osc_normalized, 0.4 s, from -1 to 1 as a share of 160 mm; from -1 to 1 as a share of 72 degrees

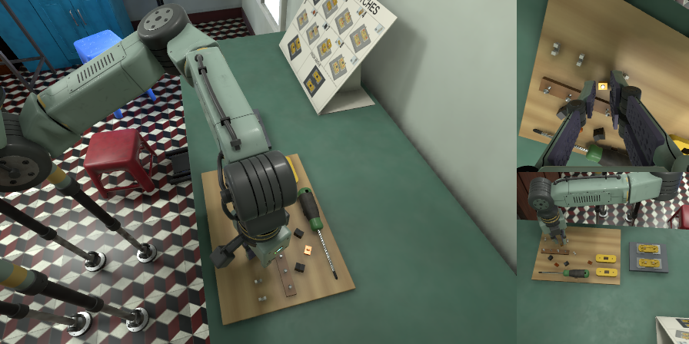R 664 -192 52, 0 0 -100, -53 85 1, 17. Camera 651 -358 552, 5 58 -81, 99 -11 -2

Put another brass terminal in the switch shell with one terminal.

[-0.001, 0.003, -0.098, 0.000, 0.000, 0.000, 0.71]
